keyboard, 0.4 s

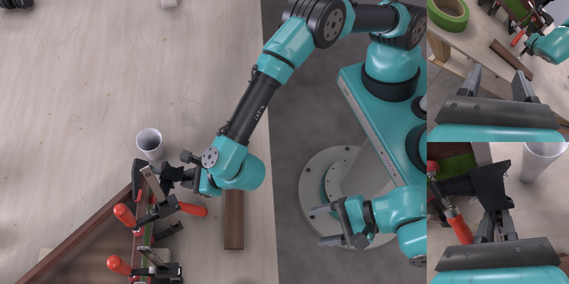R -121 957 380, -75 65 15, 12 -10 99, 19. L 188 872 229, -87 49 -3, -26 -41 87, 59. Camera 1923, -5 89 46, 100 6 0

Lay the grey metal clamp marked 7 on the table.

R> d7 r11 x18
